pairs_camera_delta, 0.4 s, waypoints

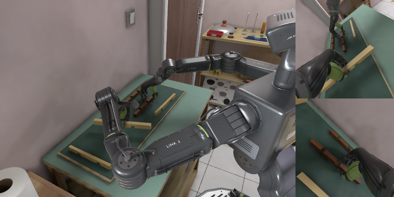R 3 3 1197, 2 84 54, -94 -17 29, 30, tips 16 24 124, 21 70 125, 4 70 125, -12 70 122, -27 72 110. L -101 104 984, 2 83 56, -28 54 -79, 13, tips 15 -30 124, 21 -59 125, 4 -58 126, -13 -55 122, -27 -54 110. Base. Camera 703, -1 -83 -56

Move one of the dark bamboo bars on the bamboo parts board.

R: position x=+9 y=-57 z=-14 rotation rx=+0.0 ry=+1.5 rz=+1.0 grip=-1 thumb thumb_x=+0 thumb_y=+0 thumb_z=+0 index index_x=+0 index_y=+1 index_z=+0 middle middle_x=+0 middle_y=+0 middle_z=+0 ring ring_x=+0 ring_y=+0 ring_z=+0 little little_x=+0 little_y=+0 little_z=+0 | L: position x=+26 y=-52 z=+82 rotation rx=+0.4 ry=+7.0 rz=+4.9 grip=-13 thumb thumb_x=-2 thumb_y=-13 thumb_z=-4 index index_x=-1 index_y=+7 index_z=-2 middle middle_x=+0 middle_y=+3 middle_z=-1 ring ring_x=+1 ring_y=+4 ring_z=-2 little little_x=+0 little_y=+0 little_z=+0 | base forward=+0 left=+0 turn_left=+0.0
